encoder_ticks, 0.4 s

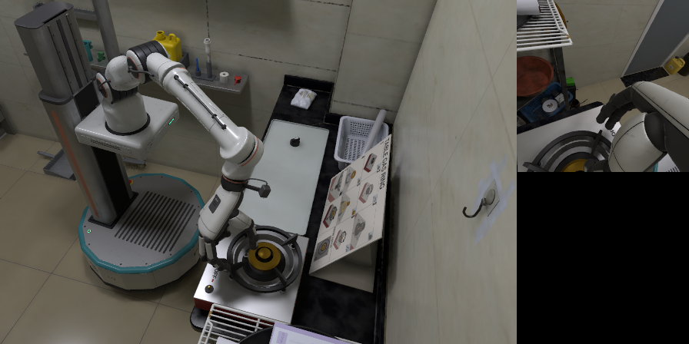R joints 29 47 54 -50 84 92, 700 -454 178, 39 0 -92, -63 -73 -27, 68, tips 22 22 176, 34 111 178, 9 111 178, -14 57 93, -31 56 84. Torso joints 479. Camera 913 -974 1060, -21 67 -71, 94 33 3
2383,2587,2657,1479,3005,3091,68,22,22,176,34,111,178,9,111,178,-14,57,93,-31,56,84,479

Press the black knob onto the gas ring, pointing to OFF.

2383,2588,2658,1479,3004,3091,74,21,7,178,29,128,180,8,84,160,-14,58,93,-30,55,84,479
